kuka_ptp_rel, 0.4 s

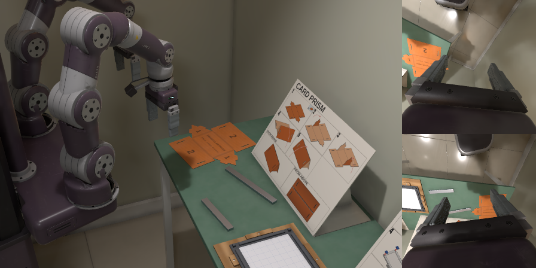R joints -17 -4 14 118 0 52 17, 333 -104 256, 0 0 -100, 0 100 0, 94. L joints 9 12 13 100 0 55 -9, 427 249 246, 0 0 -100, 0 100 0, 94. Torso joints 688. Base. Camera -317 -1140 1058, 50 66 -57, 79 -61 -1

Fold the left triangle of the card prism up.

R: PTP_REL {A1 0.15, A2 -0.35, A3 0.03, A4 0.34, A5 0.02, A6 -0.12, A7 -0.16}
L: PTP_REL {A1 -0.15, A2 -0.35, A3 0.04, A4 0.32, A5 -0.03, A6 -0.11, A7 0.17}
SET_base({forward 103.3, left 47.2, turn_left -3.32})
